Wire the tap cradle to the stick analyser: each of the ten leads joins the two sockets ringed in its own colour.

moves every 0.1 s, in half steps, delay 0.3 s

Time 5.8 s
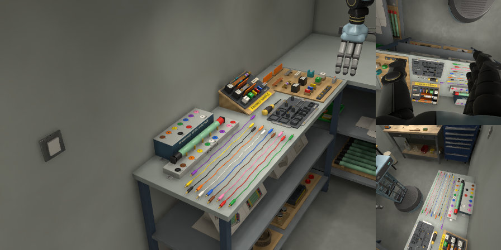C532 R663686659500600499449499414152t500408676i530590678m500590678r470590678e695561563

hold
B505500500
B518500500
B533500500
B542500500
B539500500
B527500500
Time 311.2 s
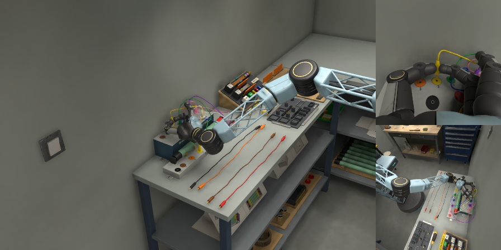C532 R465741650440506579578487561003t500484659i530594676m500511661r470595676e606683621

R502514502
R500512500
R500510500
R500508500
R500508500
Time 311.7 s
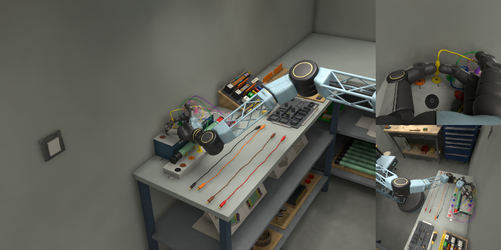C532 R465743650440506579578487561003t500484659i530594676m500511661r470595676e606684621

R500506498
R500504498
R500504500
hold
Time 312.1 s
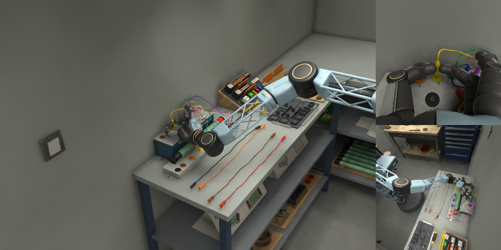C532 R465745651440506579578487561003t500484659i530594676m500511661r470595676e606685621

hold
R500508500
R500514500
R500518500
R500520500
R500522498
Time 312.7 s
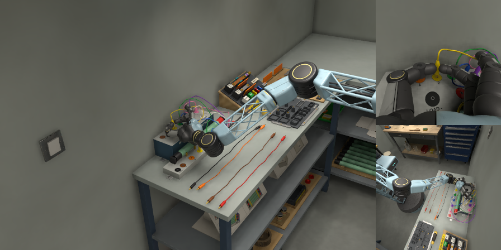C532 R465745651440506579578487561003t500484659i530594676m500511661r470595676e606686621

R500524498
hold
hold
hold
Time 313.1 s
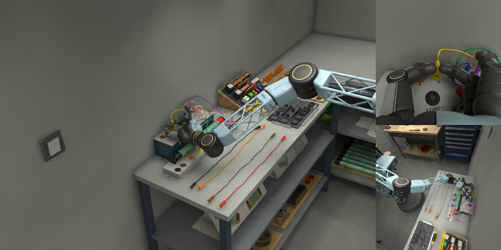C532 R465746651440506580578486560003t500484659i530594676m500511661r470594676e606686620

hold
hold
hold
hold
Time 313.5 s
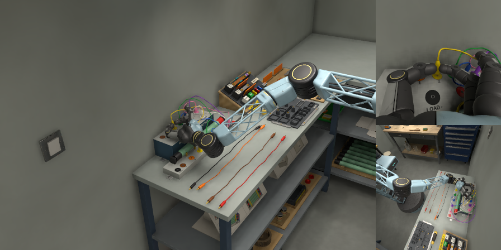C532 R465746651440507579578484561003t500485659i530594676m500511661r470594677e605686620

R502520500
R502522500
hold
hold
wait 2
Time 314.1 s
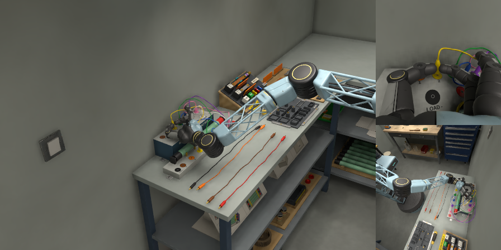C532 R465747651440507579578484561003t500485659i530594676m500511661r470594677e605686620

hold
R502512500t500520486e506522503
R502504500t500515490i500507497m500477484r500506497
Rt500504496i500516491m500493493r500520488
R502504500t500495499i500522487m500507498r500518490
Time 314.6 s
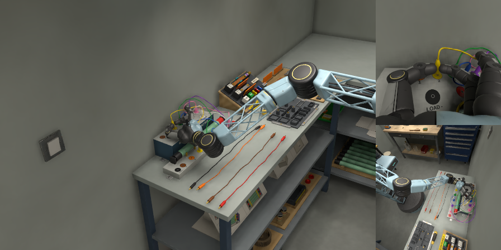C532 R465747651440508579578483561003t500485659i530594676m500511661r470594677e605686620

Rt500493500i500517489m500509499r500523485
R502502500t500492500i500513491m500510500r500522483
R502498502496504502500t500496500i500509493m500506501r500520483
R502494504490508497500i500507494m500501501r500514486
